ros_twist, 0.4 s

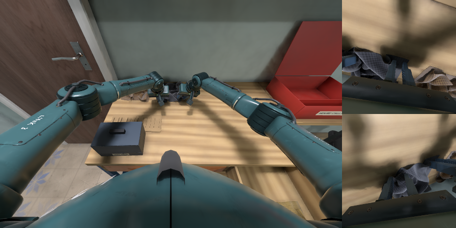R 672 -66 806, 41 33 -85, -16 94 29, 30. L 670 62 797, 43 -4 -90, 0 100 -4, 17. Base. Head 0 49. Camera 107 0 1295, 66 0 -75, 0 -100 0

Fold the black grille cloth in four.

right_twist: {linear: {x: 0.000, y: 0.000, z: 0.000}, angular: {x: 0.00, y: 0.00, z: 0.00}}
right_gripper: {position: 0.030}
left_twist: {linear: {x: 0.000, y: -0.016, z: -0.002}, angular: {x: 0.00, y: 0.00, z: 0.00}}
left_gripper: {position: 0.029}
cmd_vel: {linear: {x: 0.000, y: 0.000}, angular: {z: 0.000}}
head: {pan: 0.00, tilt: 0.00}
